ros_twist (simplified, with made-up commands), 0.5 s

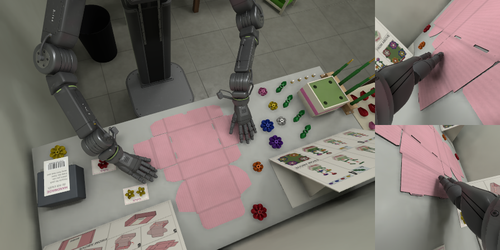R 609 -260 763, 15 -7 -99, 62 78 4, 26, tips 47 87 62, 22 122 79, 3 130 83, -15 122 82, -33 102 73. L 569 188 760, 5 -2 -100, -100 1 -5, 40, tips 57 -76 72, 29 -123 78, 5 -133 80, -19 -124 78, -42 -104 68. Base. Camera 794 -175 1584, -32 19 -93, 34 94 7

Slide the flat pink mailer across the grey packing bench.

right_twist: {linear: {x: -0.142, y: 0.001, z: 0.001}, angular: {x: 0.00, y: 0.00, z: 0.00}}
right_gripper: {position: 0.025}
right_thumb: {thumb_x: 0.000, thumb_y: 0.000, thumb_z: 0.000}
right_index: {index_x: 0.001, index_y: 0.000, index_z: 0.003}
right_middle: {middle_x: -0.002, middle_y: 0.004, middle_z: -0.001}
right_ring: {ring_x: 0.000, ring_y: 0.000, ring_z: 0.000}
right_little: {little_x: 0.001, little_y: -0.003, little_z: 0.003}
left_twist: {linear: {x: -0.143, y: 0.000, z: -0.001}, angular: {x: 0.00, y: -0.01, z: 0.00}}
left_gripper: {position: 0.040}
left_thumb: {thumb_x: 0.000, thumb_y: 0.003, thumb_z: 0.001}
left_index: {index_x: 0.000, index_y: 0.000, index_z: 0.000}
left_middle: {middle_x: 0.000, middle_y: 0.002, middle_z: 0.002}
left_ring: {ring_x: 0.000, ring_y: 0.000, ring_z: 0.000}
left_little: {little_x: 0.000, little_y: 0.000, little_z: 0.000}
cmd_vel: {linear: {x: 0.000, y: 0.000}, angular: {z: 0.000}}
